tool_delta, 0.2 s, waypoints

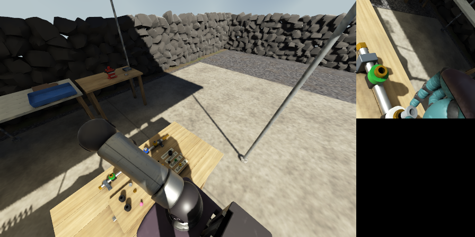R -394 796 405, 0 100 0, -99 0 14, 6, tips 15 32 124, 16 61 126, 7 45 63, -10 42 56, -22 41 51. Base. Camera 886, 0 68 74, 100 0 0

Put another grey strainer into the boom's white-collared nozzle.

R500500501500500500494t501512497i501489496m500499501r500500500l501499501 B500500500
